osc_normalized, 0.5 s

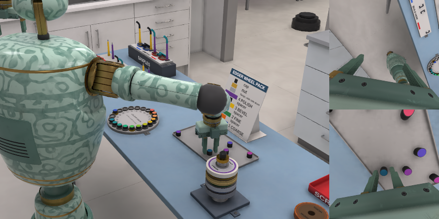R 328 -482 26, 0 0 -100, 63 -77 0, 32. L 394 483 336, 0 0 -100, 23 -97 0, 110. Base. Camera -941 -879 911, 80 37 -47, 42 -91 0

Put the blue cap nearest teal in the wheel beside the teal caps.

[0.001, 0.002, 0.027, 0.000, 0.000, 0.000, 0.99, 0.000, 0.000, 0.000, 0.000, 0.000, 0.000, -1.00, 0.000, 0.000, 0.000]
